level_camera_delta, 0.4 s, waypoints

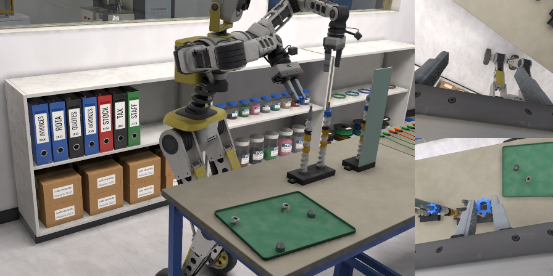R 322 437 1550, 44 74 -51, -76 0 -65, 24. L 522 409 1929, 0 100 0, -56 0 -83, 110. Base. Camera 741, 2 36 93, 100 -4 0

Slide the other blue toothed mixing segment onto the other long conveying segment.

R547508508500500500476 L500500500
